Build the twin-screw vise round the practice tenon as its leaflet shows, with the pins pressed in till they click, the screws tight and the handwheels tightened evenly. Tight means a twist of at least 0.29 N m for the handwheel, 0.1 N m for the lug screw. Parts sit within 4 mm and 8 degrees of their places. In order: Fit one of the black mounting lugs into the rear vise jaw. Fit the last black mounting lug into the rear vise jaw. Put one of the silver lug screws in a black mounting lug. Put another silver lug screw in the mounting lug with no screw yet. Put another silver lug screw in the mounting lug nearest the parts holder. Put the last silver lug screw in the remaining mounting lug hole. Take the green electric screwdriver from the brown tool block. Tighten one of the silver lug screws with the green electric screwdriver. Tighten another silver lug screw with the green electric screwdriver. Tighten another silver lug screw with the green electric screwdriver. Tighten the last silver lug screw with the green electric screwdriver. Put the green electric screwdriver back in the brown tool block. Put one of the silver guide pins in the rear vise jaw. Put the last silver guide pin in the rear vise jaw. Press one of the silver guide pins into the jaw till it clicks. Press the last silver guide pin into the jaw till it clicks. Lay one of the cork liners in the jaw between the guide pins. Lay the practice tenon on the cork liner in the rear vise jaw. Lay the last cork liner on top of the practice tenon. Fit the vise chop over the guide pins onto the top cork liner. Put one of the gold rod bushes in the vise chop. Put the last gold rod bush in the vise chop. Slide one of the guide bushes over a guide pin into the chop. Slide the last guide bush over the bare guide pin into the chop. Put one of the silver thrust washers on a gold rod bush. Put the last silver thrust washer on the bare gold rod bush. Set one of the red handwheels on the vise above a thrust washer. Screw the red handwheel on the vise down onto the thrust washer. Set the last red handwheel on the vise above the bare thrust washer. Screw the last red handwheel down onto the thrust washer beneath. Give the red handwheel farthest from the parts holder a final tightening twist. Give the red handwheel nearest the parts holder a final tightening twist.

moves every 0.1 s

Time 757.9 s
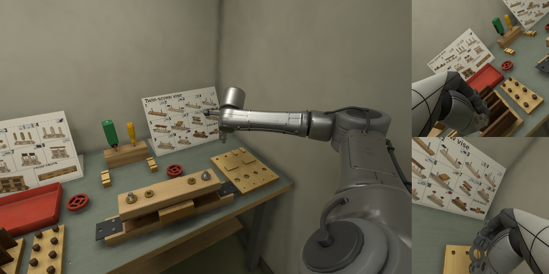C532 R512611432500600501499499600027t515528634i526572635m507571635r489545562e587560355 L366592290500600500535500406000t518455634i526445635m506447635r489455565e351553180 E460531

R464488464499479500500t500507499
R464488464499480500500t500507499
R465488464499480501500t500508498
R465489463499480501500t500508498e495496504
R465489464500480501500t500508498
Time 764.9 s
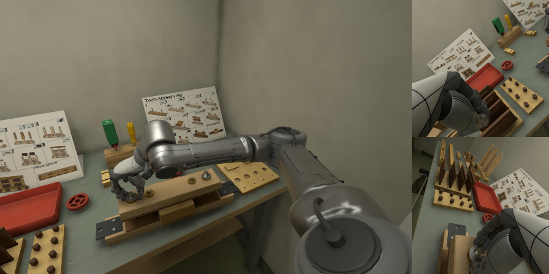C532 R439619359500600501401500512029t515527635i526572636m507572635r489545564e551579367 L367592290500600500535500406000t518455634i526445635m506447635r489455565e351553180 E460531

R501499499
Rt500499500i500501500m500501500
Rt500499500i500501500m500501500
Rt499496500i500504500m500504500
Ri500505500m500506500r500499503
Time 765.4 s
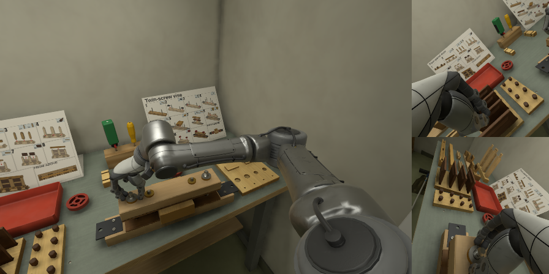C532 R439619359500600501401500512033t514525635i525574635m507574635r489545564e551579367 L367592290500600500535500406000t518455634i526445635m506447635r489455565e351553180 E460531

Ri500505500r500499505
Rr500499505
Rr500499504
hold
hold
Rt500501500m499500500
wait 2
E504501
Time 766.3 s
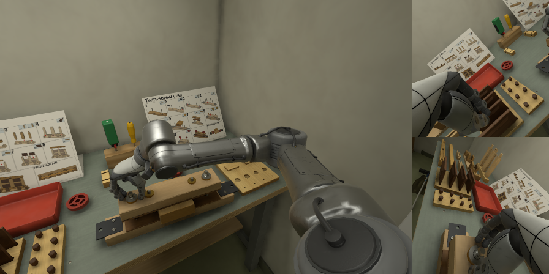C532 R439619359500600501401500512040t514523635i526579636m507579635r489543571e551579367 L367592290500600500535500406000t518455634i526445635m506447635r489455565e351553180 E460531

E524504
E555508
E589513
E613517
E619518
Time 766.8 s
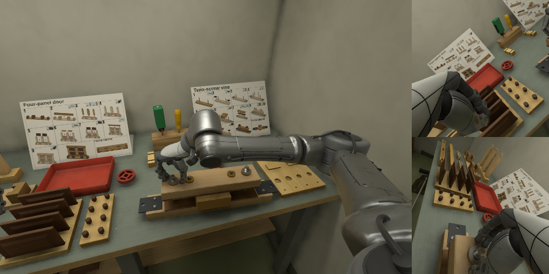C534 R478618370500600501408500540040t514523635i526579636m506579635r489543571e588578346 L389591325500600500506500400000t518455634i526445635m506447635r489455565e343552224 E476534

R500499499 E606516
E574511
hold
hold
hold
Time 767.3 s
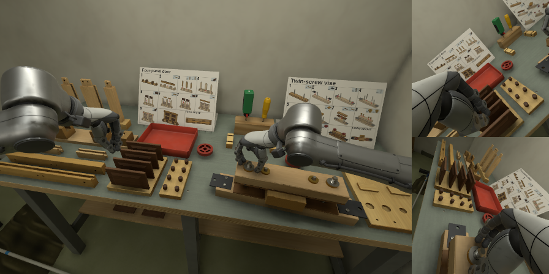C538 R531617367501600500430500571040t514523635i526579636m506579635r489543571e624577303 L432590358500600500469500405000t518455634i526445635m506447635r489455565e352551282 E498537

hold
hold
hold
R501491499
R501481499
R500472499
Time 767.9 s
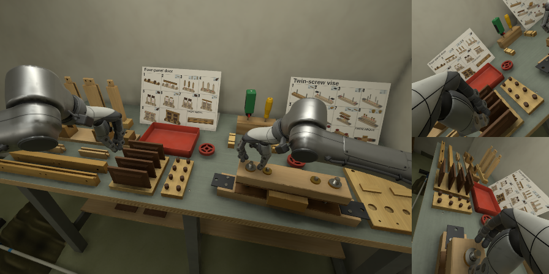C538 R532612367501600500430500571040t514523635i525579636m506579635r489543571e625575303 L433590359500600500468500405000t518455634i526445635m506447635r489455565e352551283 E499537

R499469499t500499500i500501500m500501500
R497468503500502500500t499496500i500504500m500504500
R493470510500506500500t499492499i500507500m500508500
R485481521500512500500t498490499i500510500m500510500
R478492531500516500500t498489500i500511500m500511500
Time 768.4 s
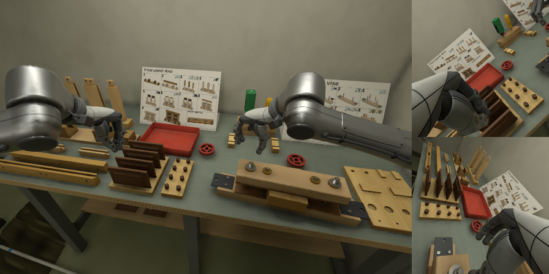C538 R529599372500600500436500577054t513516634i526586636m506586635r489543571e621568309 L433590359500600500468500405000t518455634i526445635m506447635r489455565e352551283 E499537

R474500536500519500500t498489500i500511500m500511500
R473503537500519500500t498489500i500511500m500511500
R474506536501520500500t499491500i500508500m500508500
R474510536501520500500m500505500
R474514537502520500500
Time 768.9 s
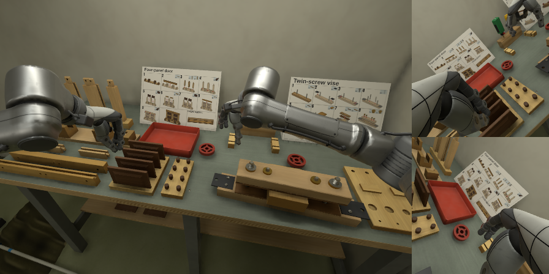C538 R516601390500600499466501594084t510501634i526601636m507601635r489543571e600572323 L433590359500600500468500405000t518455634i526445635m506447635r489455565e352551283 E499537

R473519537502519500500
R474522537502519500500e450507518
R474523536501520500500
R475522536501520500500
R476524534502519500500
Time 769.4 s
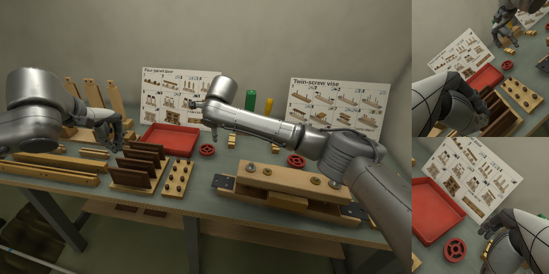C538 R501614411500600498503502600085t510500634i526601636m507602635r489543571e575576332 L433591358500600500468500405000t518455634i526445635m506447635r489455565e352551282 E499537

R480525528502516500500
R486528520502512499500
R493528511
R498528504502502500500
R501524500
